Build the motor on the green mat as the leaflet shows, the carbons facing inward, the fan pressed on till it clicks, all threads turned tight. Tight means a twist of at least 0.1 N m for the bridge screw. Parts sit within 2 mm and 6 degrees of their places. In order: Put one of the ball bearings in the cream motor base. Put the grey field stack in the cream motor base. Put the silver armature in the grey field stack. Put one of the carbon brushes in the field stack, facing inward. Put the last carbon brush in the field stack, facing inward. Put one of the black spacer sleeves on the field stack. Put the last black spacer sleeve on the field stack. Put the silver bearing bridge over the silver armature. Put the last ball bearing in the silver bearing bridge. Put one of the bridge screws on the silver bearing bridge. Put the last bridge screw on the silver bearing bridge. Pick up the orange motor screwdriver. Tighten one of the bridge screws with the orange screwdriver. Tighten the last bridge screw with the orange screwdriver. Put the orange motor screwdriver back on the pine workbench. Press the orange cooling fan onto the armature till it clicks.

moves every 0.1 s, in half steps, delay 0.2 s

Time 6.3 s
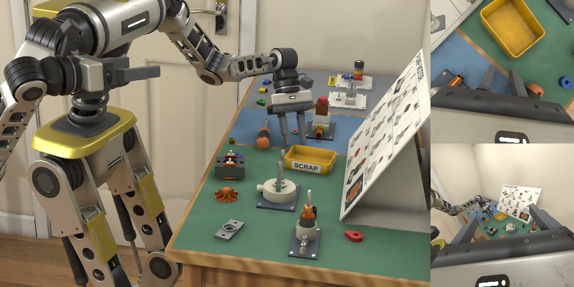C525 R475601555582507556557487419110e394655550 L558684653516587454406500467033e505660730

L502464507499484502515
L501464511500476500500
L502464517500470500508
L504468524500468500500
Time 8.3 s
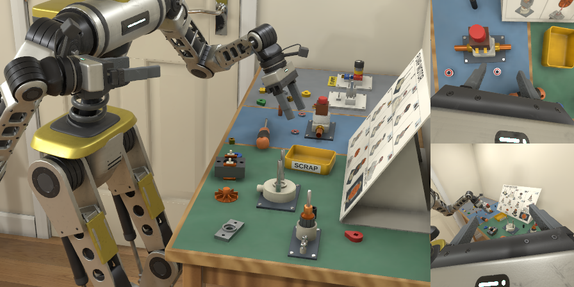C525 R475601555582507556557487419110e394655550 L561674676544587479456500410066e497658739

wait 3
L500500500500498500500
hold
L503498513
L507496529500500497500
L514490555497500495500
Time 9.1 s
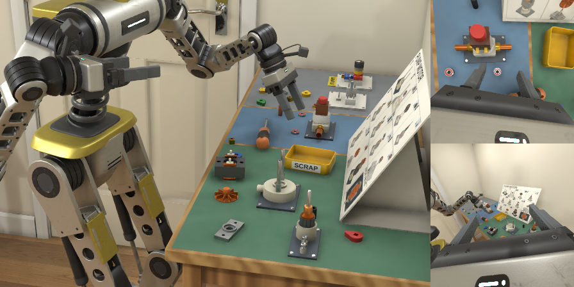C525 R475601555582507556557487419110e394655550 L561673678544587479456500410066e497658739

L521480576495502493500
L525476590496500492500e455482536
L526478595498500493500e457490524
L524494589498500493500
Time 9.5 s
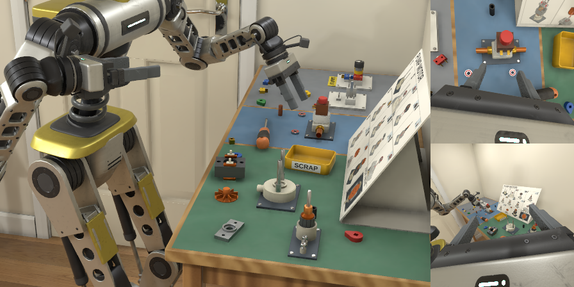C525 R475601555582507556557486419110e394655550 L565670693548584477456500410066e488654748

L521508573497500495500
L513520544
L506526515500498497500
L500522503501498498500
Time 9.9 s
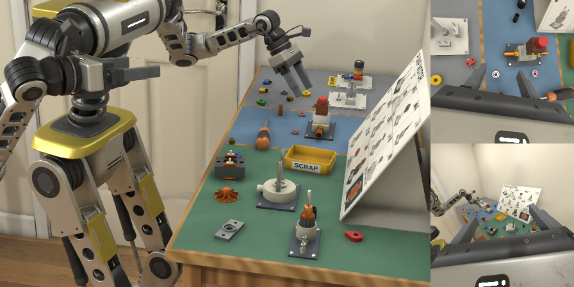C525 R475601555582507556557486419110e394655550 L570671709551582474456500410066e481654750

L498510499
L500504500
hold
hold
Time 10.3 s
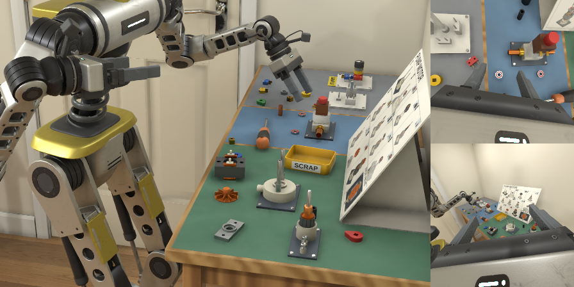C525 R475601555582507556557487419110e394655550 L569674709552582475456500410066e479655749

hold
L501510498500500500467
L503522500500502500500
L502534501
L500540500
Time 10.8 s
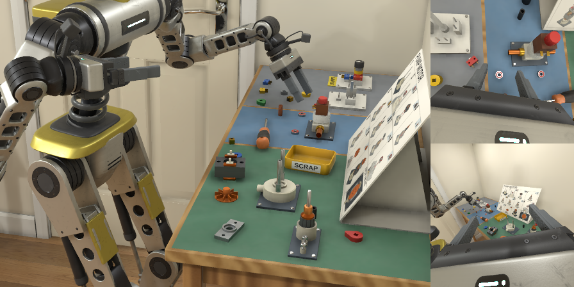C525 R475601555582507556557487419110e394655550 L570676709551582475456500410033e479655749

L500538500
L500528500
L500516500
L500508500
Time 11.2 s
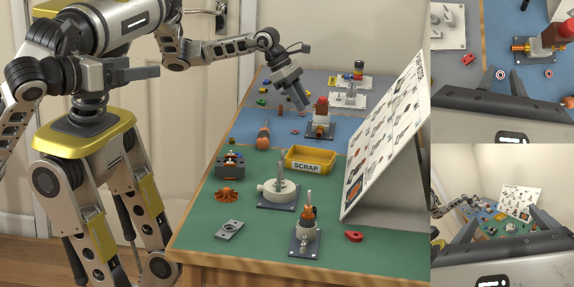C525 R475601555582507556557487419110e394655550 L570684709551582475456500410033e476657747

hold
hold
hold
L500500500
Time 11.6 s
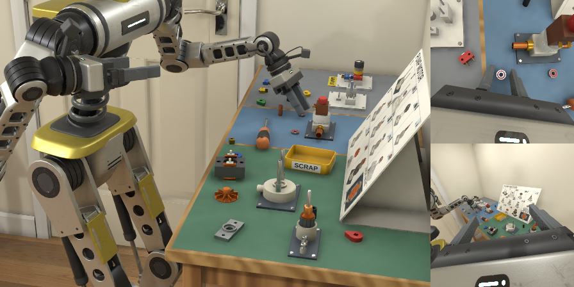C525 R475601555582507556557486419110e394655550 L570685709551582475456500410033e476657747

L500502500
L500506500
L500508500
L500508500
L500508500
L500510500
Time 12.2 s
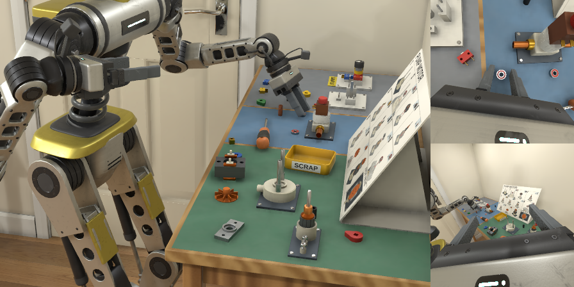C525 R475601555582507556557487419110e394655550 L570687709551582475455500410033e476657747

L500510500
L500512500
L500500500500500500500
hold
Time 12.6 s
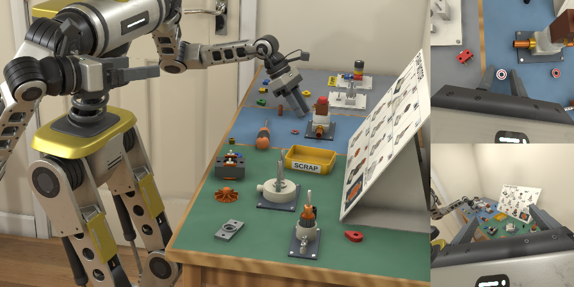C525 R474601555582507556557486419110e394655550 L570687709552582474455500410033e475658747

hold
hold
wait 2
L500496500
L500492500500500500467
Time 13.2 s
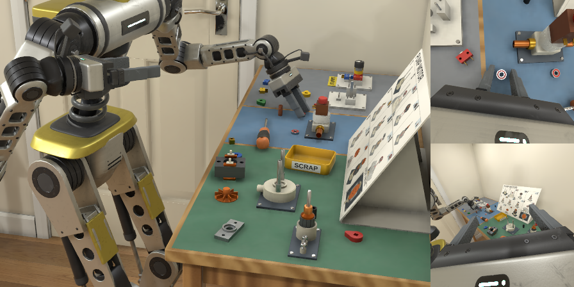C525 R475601555582507556557487419110e394655550 L570687709552582474455500410033e475658747

hold
hold
hold
L500496500
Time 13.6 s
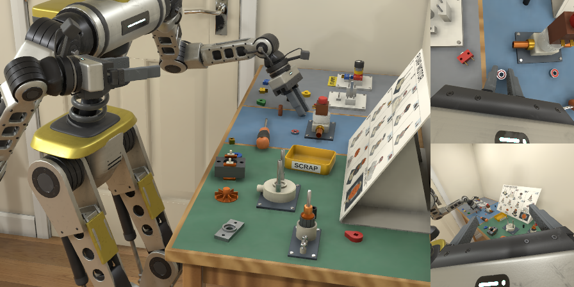C525 R475601555582507556557486419110e394655550 L570686709552582474455500410021e475657747

L500482500
L500464497500502500500
L497440487500508500500
L496422473499514502500
L492420450499522502500
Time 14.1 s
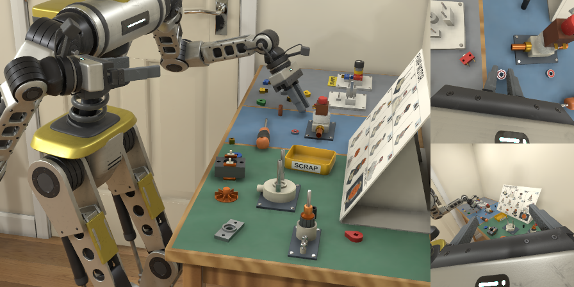C525 R475601555582507556557486419110e394655550 L570678708551582473453500412021e478655749

L487428427500530500500
L481440412500532500500
L481450405500532500500
L481460400500532500500e571476488
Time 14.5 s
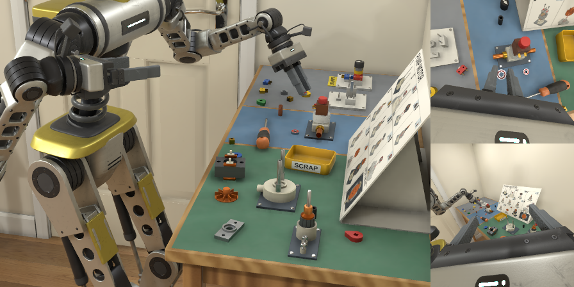C525 R475601555582507556557486419110e394655550 L567663696546582465439500421021e490649752

L479466398499530502500e573482477
L479472396499530502500e573488464
L479476393497532500500e572498450
L479482393497532500500e568510434
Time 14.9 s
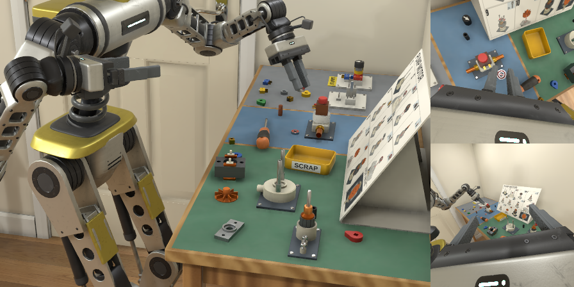C525 R475601555583507556556487419110e394655550 L563655674536582456422500437021e507644747

L479484393500532500500e564516421
L479486393500530500500e558514413
L476490393497530500500e549512411
L476494393497532500500e542510410
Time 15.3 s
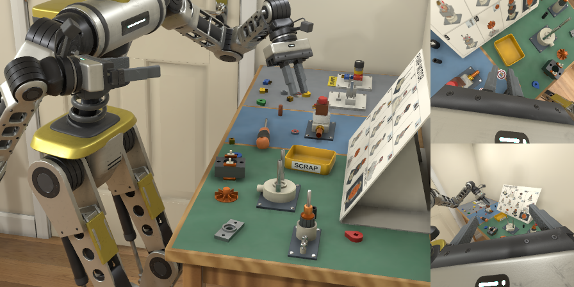C525 R475601555583507556556486419110e394655550 L557650647522582448408500461021e521646730

L478494394500532500500e536504408
L478498394500530500500
L478502394498530499500
L476504396498530499500
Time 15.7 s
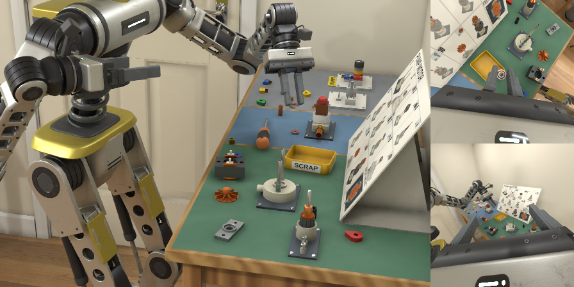C525 R475601555583507556556486419110e394655550 L553649626510582444402499481021e529647709

L478510397500530500500
L479518398500530500500
L480526404497528500500e496496419
L484544425497520500500
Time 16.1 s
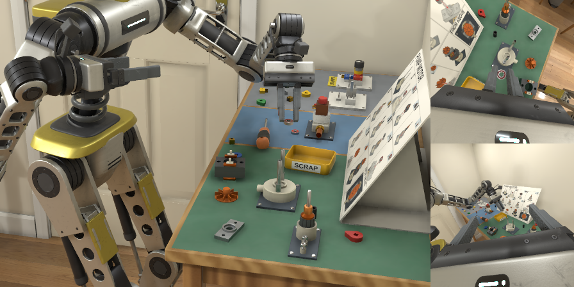C525 R475601555583507556556487419110e394655550 L547652600495583444400500508021e532644690

L489562450500512500500
L496566476500506500500
L499564494
L500550503
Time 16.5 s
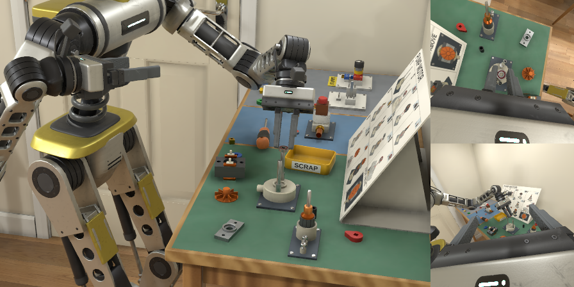C525 R475601555582507556556487419110e394655550 L544662588489582445402499519021e529647681

L500536503
L500520500
L500508500
L500502500
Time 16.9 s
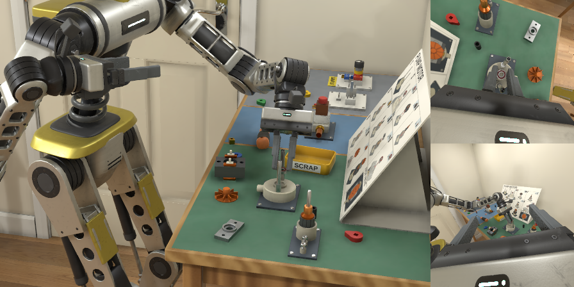C525 R475601555582507556557486419110e394655550 L544672588489582444402499519021e527650683

hold
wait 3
L499502502
L496504502498500499500
L494506501
